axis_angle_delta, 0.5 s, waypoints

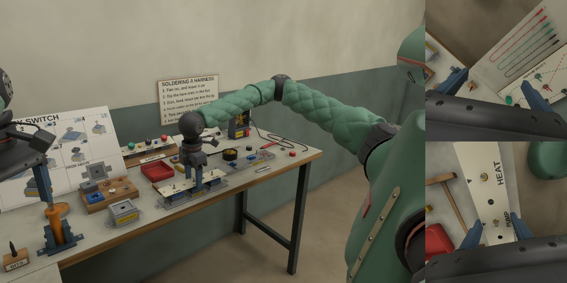R 659 -220 52, 0 0 -100, -81 58 0, 58. L 754 313 262, 0 0 -100, 0 100 0, 110. Base. Camera 324 563 535, 30 -88 -37, -95 -31 -1

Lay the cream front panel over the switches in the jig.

right position: 0.0 0.0 -1.0; rotation: 0.33 -0.88 0.35 0.1; gripper: 4.7
left position: 0.0 0.0 0.0
base: 0.0 0.0 0.0
